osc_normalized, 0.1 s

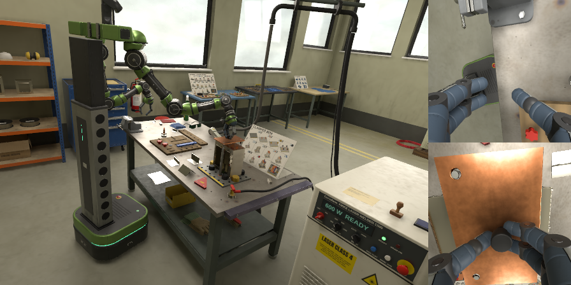R 458 -728 1019, 0 -1 -100, 26 96 -1, 10, tips 0 -15 144, 12 13 145, -12 11 145. L 445 159 972, -26 13 -96, 85 -43 -29, 30, tips 0 24 146, 12 -23 147, -12 -23 147. Base. Camera -952 -1634 1617, 75 55 -36, 62 -78 10

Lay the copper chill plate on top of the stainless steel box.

[0.000, -0.001, -0.027, 0.000, 0.000, 0.000, 0.99, 0.000, 0.000, 0.000, 0.000, 0.000, 0.000, 0.000, 0.000, 0.000, 0.000, 0.000, 0.000, 0.000, 0.000, 0.000, 0.52, 0.000, 0.000, 0.000, 0.000, 0.000, 0.000, 0.000, 0.000, 0.000, 0.000, 0.000, 0.000]
